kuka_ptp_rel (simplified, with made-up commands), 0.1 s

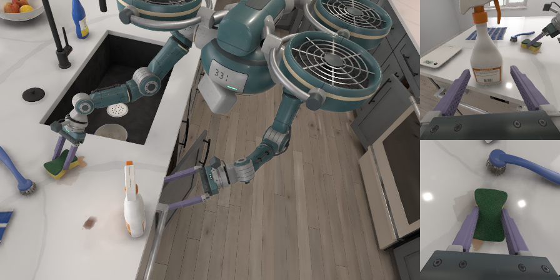R joints 39 13 30 50 9 -57 149, 511 -394 256, 60 -7 -79, -11 -99 0, 43. L joints 13 6 -11 96 55 -50 134, 459 16 372, 64 -70 -30, -74 -67 0, 80. Torso joints 691. Camera 807 208 1131, -60 -19 -77, -47 87 15

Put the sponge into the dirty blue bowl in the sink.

R: PTP_REL {A1 -2.11, A2 -1.95, A3 -0.06, A4 4.34, A5 -0.75, A6 -1.40, A7 1.00}
L: PTP_REL {A1 0.10, A2 0.01, A3 0.01, A4 -0.09, A5 0.04, A6 -0.01, A7 -0.04}
